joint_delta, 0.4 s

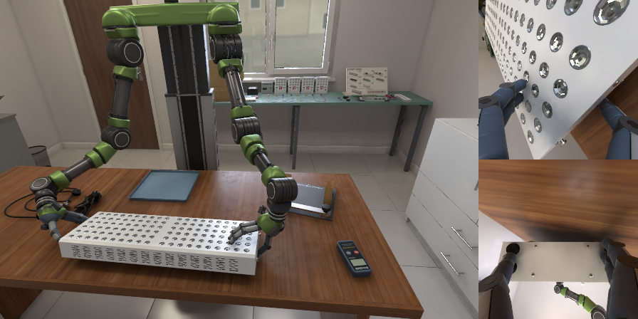R joints 36 15 64 76 -68 136, 581 -330 55, 23 76 -60, -96 8 -27, 126, tips 0 -75 145, 12 74 146, -12 73 147. L joints 18 34 50 9 -83 -96, 667 283 63, 19 -73 -66, -14 64 -75, 103, tips 0 62 144, 12 -56 147, -12 -60 147. Torso joints 637. Base. Camera 1300 292 704, -89 -3 -45, -1 100 -3

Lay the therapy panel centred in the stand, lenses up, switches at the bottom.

R488535451470486529500t500497499i500501500m500500501 L492489531486474521480t500467501i500520501m500524502 T501 B500500500
